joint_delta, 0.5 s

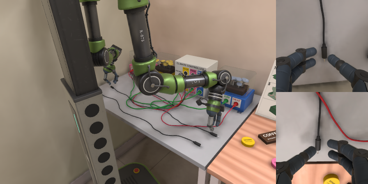R joints 14 -3 87 -24 -111 -38, 382 -338 55, 9 -2 -100, 92 37 8, 21, tips 0 -20 145, 12 18 147, -12 18 147. L joints 51 -14 97 -31 -104 -55, 196 447 53, 4 3 -100, -100 4 -4, 21, tips 0 20 145, 12 -18 146, -12 -19 146. Torso joints 829. Base. Camera -267 -834 701, 41 77 -49, 86 -51 -10

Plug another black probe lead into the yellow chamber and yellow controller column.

R510517450510506535501t500501500i500500500m500500500 L505505472508506538501t500500500i500500500m500500500 B500500500
